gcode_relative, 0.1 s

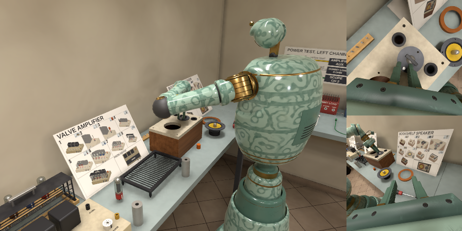R 409 -382 266, 46 77 -43, 86 -51 2, 40. L 461 191 159, 27 -22 -94, -65 -76 -1, 17. Base. Camera -531 1053 735, 71 -58 -40, -63 -78 0

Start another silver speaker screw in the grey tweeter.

T2 G91 G1 X1.0 Y1.1 Z11.6 A0.1 B0.0 C0.5 S22.9
